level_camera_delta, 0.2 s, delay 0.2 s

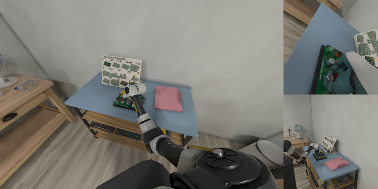R -108 593 525, 0 100 3, -87 -2 49, 4, tips 17 34 124, 16 61 124, 7 45 63, -10 43 56, -22 42 51. Base. Head -26 41. Camera 636, 1 68 73, 100 -1 0

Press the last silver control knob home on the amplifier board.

R499494500498500499496t504534483i507467483m500500500r500500500l500500500 B500500500 E501500
